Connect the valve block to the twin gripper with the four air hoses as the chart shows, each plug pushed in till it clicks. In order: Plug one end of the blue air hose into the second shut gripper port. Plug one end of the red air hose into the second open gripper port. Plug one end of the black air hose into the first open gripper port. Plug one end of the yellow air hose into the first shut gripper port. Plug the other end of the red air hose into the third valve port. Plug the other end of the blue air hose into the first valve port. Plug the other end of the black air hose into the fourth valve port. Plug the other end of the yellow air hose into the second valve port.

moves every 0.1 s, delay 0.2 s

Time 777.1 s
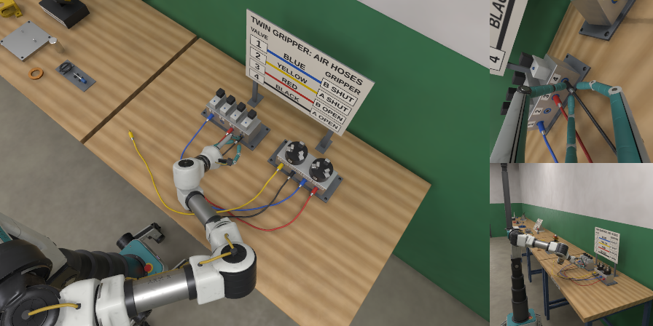C568 R494771381549557566465582454024t500481699i516509699m484509699e496690262

Rt500502500i498499500m502499500
Rt500504500i496498500m504498500
Rt500504500i496498500m504498500
Rt500504500i496498500m504498500
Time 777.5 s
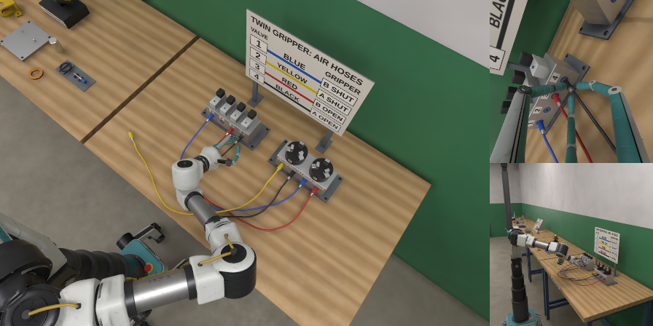C568 R493771381549557566465582454020t500484699i514508699m486508699e496690262

Rt500505500i496498500m504498500
Rt500500501i496498500m504498500
Rt500499500i496498500m504498500
Ri500499500m504497500
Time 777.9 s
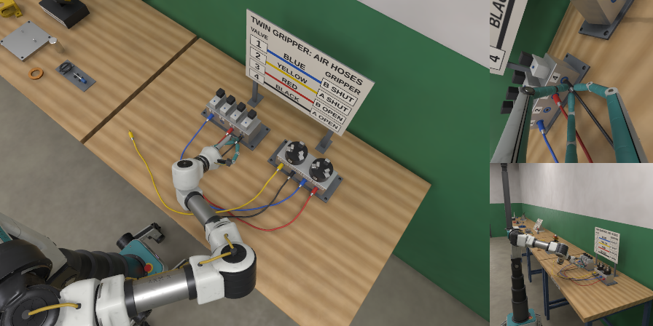C568 R493771381549557566465582454011t500486700i510506700m491505700e496690262

R499499500t500506498i495497498m505497498
Rt500511497i489494495m510494495
Rt500512496i487493494m512494494
R501497502
R503495504i488493495
R505494507
R507494509t500509497i487492495m512492495
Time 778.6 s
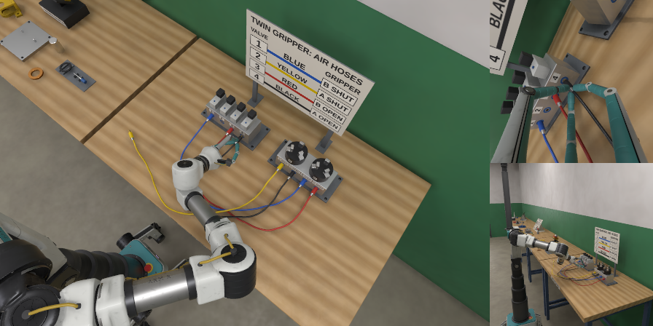C568 R494771381549557566465582454007t500490699i509505699m492505699e496690262

R509494512t500510497i485490494m514491494
R510493513500501499500t500510497i484488493m516490493
R510493513t500506498i486490494m514492494
R511493514t500500501i492492497m508494497
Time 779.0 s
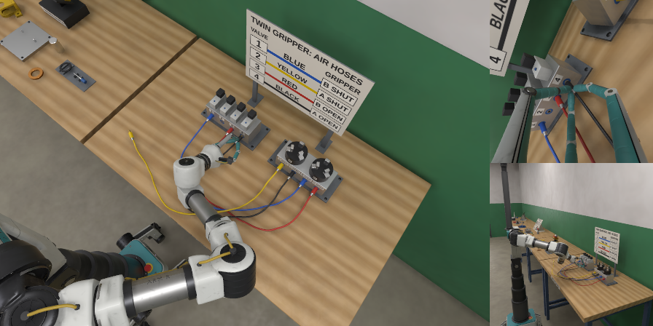C568 R495770382549558565465582454004t500495697i509508699m492505699e496689263

R509494511
hold
R506497507
R503499504
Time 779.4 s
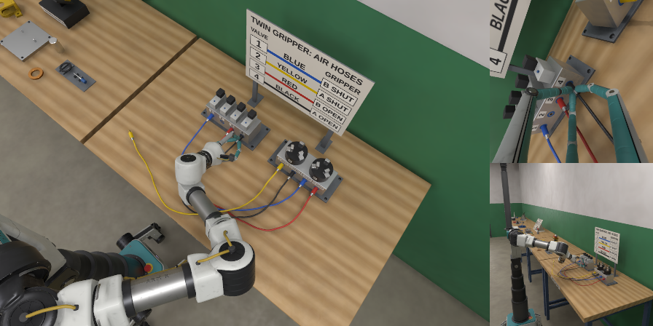C568 R496769384549558565465581453007t500496698i510511699m492508699e496688264

R500501500t500500499
R498502498
R497502496i491491497m508493498
R497502496i491494497m508496498
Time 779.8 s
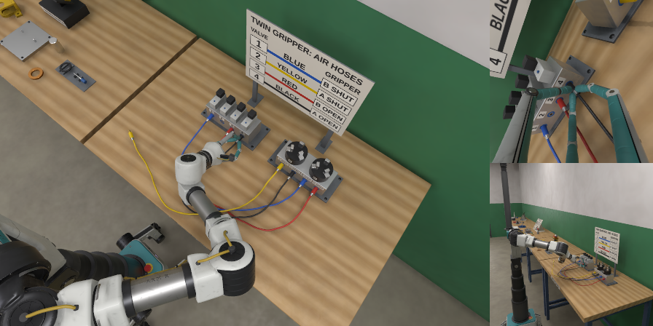C568 R496769383549558565465581454006t500494697i510509699m492507699e496689263

R497501497
Ri490495497m509497497
Rt500505498i489495496m510497496
Rt500506498i487495495m512497496
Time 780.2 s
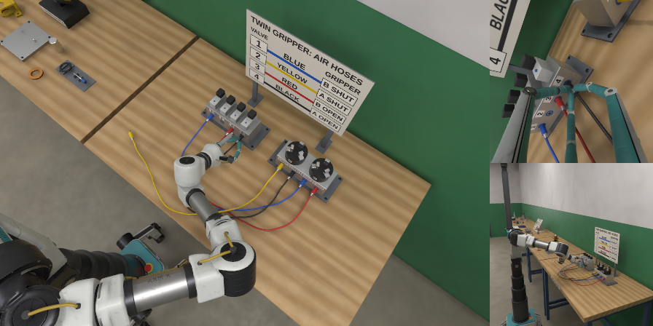C568 R495770383550557565465582454006t500492698i510506699m492504699e496690263

Rt500507498i486492494m513494495
Rt500508497i485491493m514493494
Rt500509497i483491493m516493494
Rt500510496m517493493
Rt500506498i488495495m512496495
Rt500503499i492498497m508498497
hold
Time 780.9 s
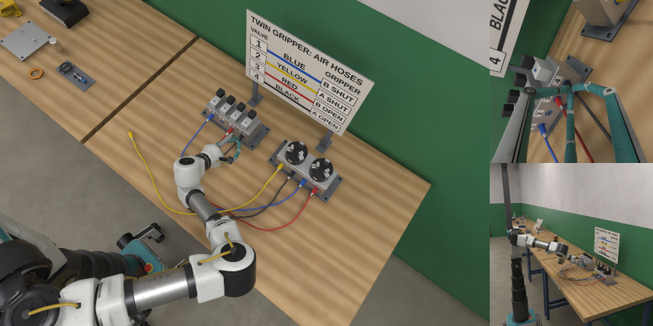C568 R495770382550557565465582454004t500493697i509502699m492502699e496690262

Rt500499500i495500498m504500498
Rt500494501i502504500m497504500
Rt500490502i506506501m493507501
Rt500491502i507507501m493507501
Ri505504501
R498497499t500498500m497502500
R496493496500499500500t500495500i504502500m495503500
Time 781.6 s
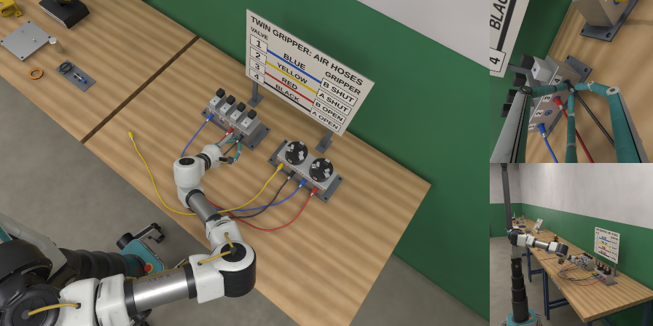C568 R495770382550557565465582454022t500482700i515509699m485509699e496690262

R492487492500497500500t500498500i502501500m498501500e505488489
R481479486500493500500t500494500i506503500m495503500
R468474483499488500500t500493500i506503500m495503500
R452479488499483500500
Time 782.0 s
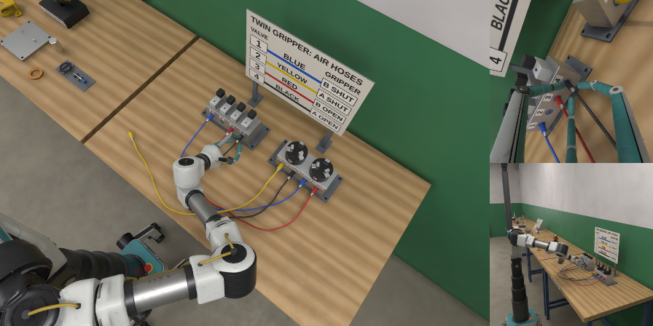C568 R494769381549557566466582454031t500478700i519511700m481511699e497688260

R440487496499479500500t500498500
R432496503499477500500
R429500507499476500500
R428501508499476500500
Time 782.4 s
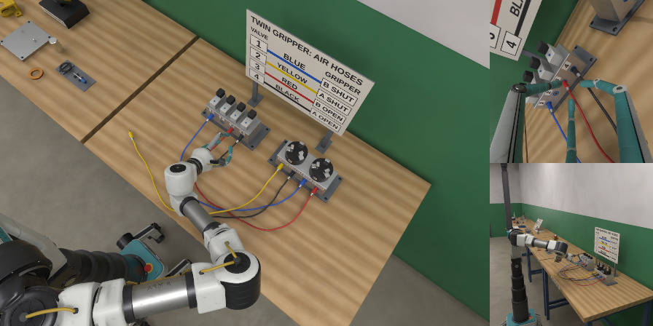C568 R479763378536558573475581448043t500471700i524514700m476514699e498684257

R427501508499476501500e497498515
R427501509498475501500
R427501509498475501500
R428501510498475500500
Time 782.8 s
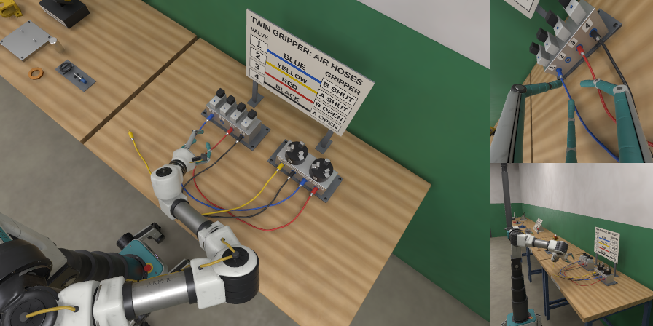C568 R456763381517559579489581442043t500472700i524514700m476514699e497684262

R428502510499475500500
R428502510499476500500
R428502510499476501500
R430502510499476501500
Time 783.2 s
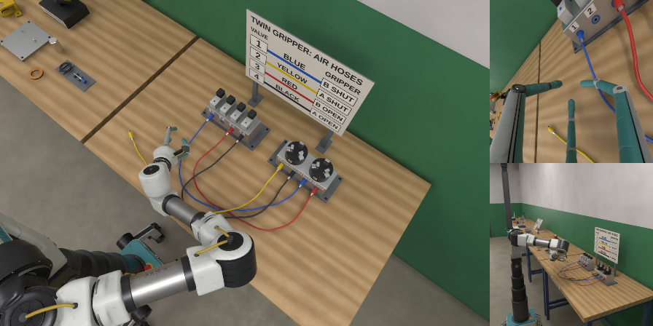C568 R432764384496560580504580440043t500472700i524514700m476514699e495684271

R433504510499478501500
R440508509499480500500
R448511508499484500500
R459512506499488500500
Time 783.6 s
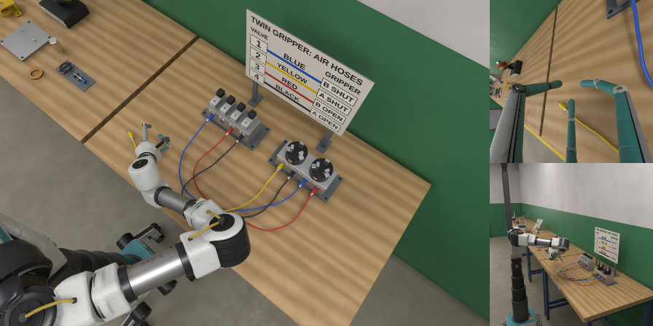C568 R410766387476561576518579442043t500472700i524514700m476514699e490684282

R469511504499491500500
R480508502
R489504501500497500500
hold
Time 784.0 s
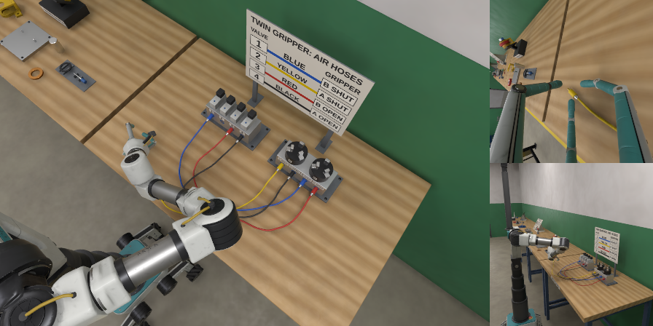C568 R397769388467562571526579444043t500472700i524514700m476514699e486686288

hold
hold
hold
hold
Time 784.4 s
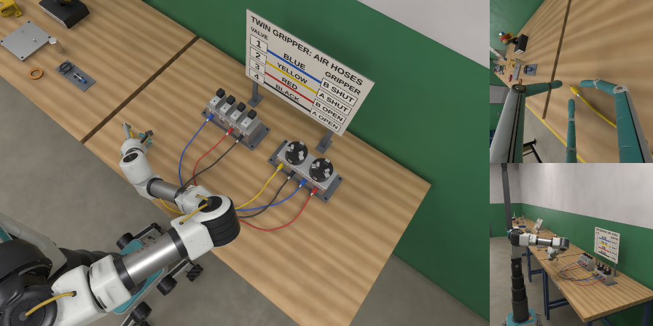C568 R395770388465562571527579444043t500472700i524514700m476514699e486686288

R496503502t500505500i495498500m504497500
R492507504500499500500t500505499i494497499m505497499
R487513507500498500500t500502500i499499500m501499500
R484517509t500502500i498498500m502499500
R485520509500498500500t500506499i493496498m507496498
R489520507t500504500i497498500m503498500
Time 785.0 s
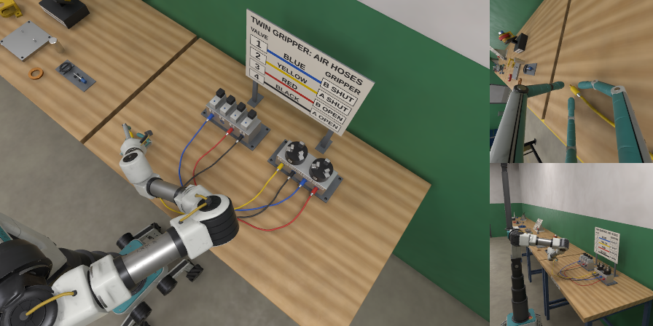C568 R393773389464562570527579445035t500476699i520512699m479512699e484690291

R493516504t500501500i499500500
R497512501t500504499i495497499m505498499
Rt500501500i499500500m501500500
R499504500t500504499i496498499m505498499
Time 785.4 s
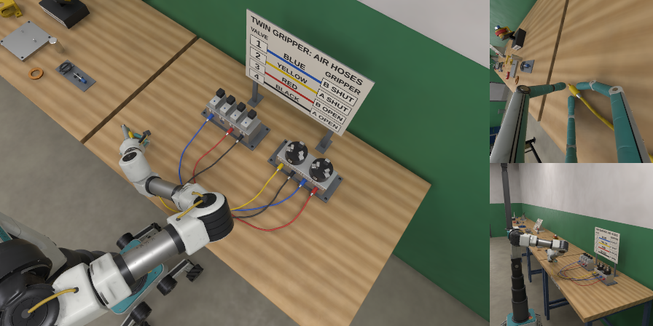C568 R390779391463562570528579445026t500480699i516509699m483509699e481695292

Rt500507498i491496498m509496498
Rt500499501i503503502m498503502
Ri505505502m496505502
Rt500498502i503505502m497505502
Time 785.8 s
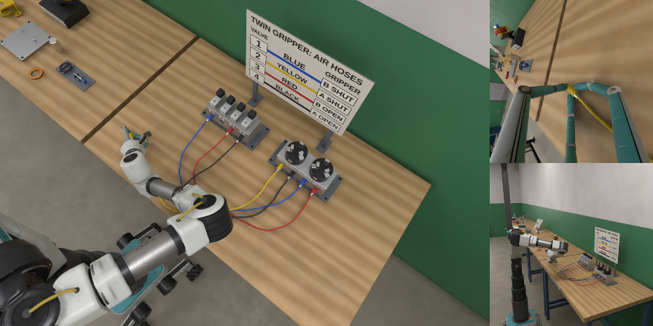C568 R390780391463562570528579445013t500487697i512504698m488504698e481696292

Rt500504500i501504501m498504501
Rt500505500
Rt500505500
Rt500502499i496500500m503500500
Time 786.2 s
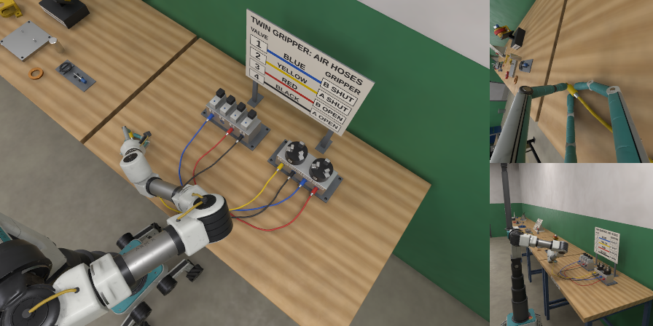C568 R390780392463562570528579445016t500486699i513505698m487505698e481696292

Rt500505498i491497498m509497498
R498500500t500507496i488496496m512496496
R499494499t500507497i490497496
R499487498m510497497
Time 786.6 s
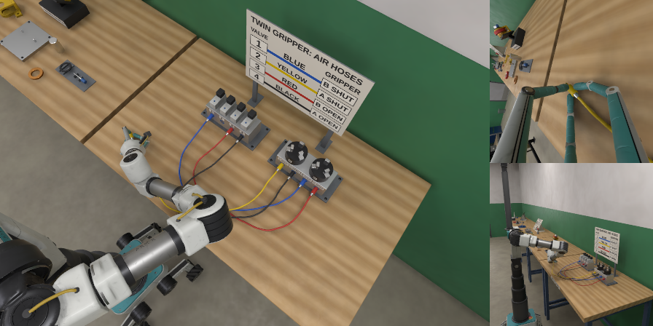C568 R390780392463562570528579445012t500488699i512504698m488504698e481696292

R500479497t500504499
R500474497i489497496m510496496
R500478498m511495496
R499485499
